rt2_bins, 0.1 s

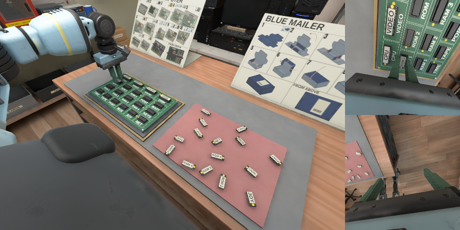R 436 -317 283, 0 0 -100, 0 -100 0, 110. L 474 594 49, 0 0 -100, -100 -1 0, 15. Base. Head 39 46. Camera 190 51 411, 53 44 -73, 63 -77 0

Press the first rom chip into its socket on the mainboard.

0 128 128 128 128 128 128 0 128 128 124 128 128 128 236 128 128 128 128 128
